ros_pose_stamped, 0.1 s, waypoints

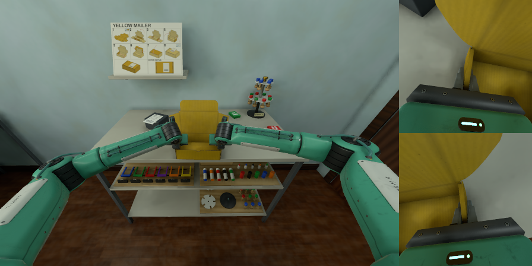R 712 -105 824, 61 -1 -79, -1 -100 1, 9. L 714 111 825, 61 -1 -79, -1 -100 1, 9. Base. Head 0 35. Camera 140 0 1300, 82 0 -57, 0 -100 0
right_pose: {position: {x: 0.7120, y: -0.1045, z: 0.8242}, orientation: {x: 0.946, y: -0.003, z: 0.323, w: 0.004}}
right_gripper: {position: 0.0091}
left_pose: {position: {x: 0.7139, y: 0.1108, z: 0.8245}, orientation: {x: 0.946, y: 0.000, z: 0.324, w: 0.007}}
left_gripper: {position: 0.0092}
base: {forward: 0.0000, left: 0.0000, turn_left: 0.000}
head: {pan: -0.001, tilt: 0.610}

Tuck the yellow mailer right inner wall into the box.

right_pose: {position: {x: 0.7491, y: -0.1023, z: 0.8200}, orientation: {x: 0.947, y: 0.012, z: 0.322, w: -0.001}}
right_gripper: {position: 0.0000}
left_pose: {position: {x: 0.7386, y: 0.1147, z: 0.8202}, orientation: {x: 0.945, y: 0.018, z: 0.328, w: 0.003}}
left_gripper: {position: 0.0000}
base: {forward: -0.0005, left: -0.0005, turn_left: 0.000}
head: {pan: -0.004, tilt: 0.611}
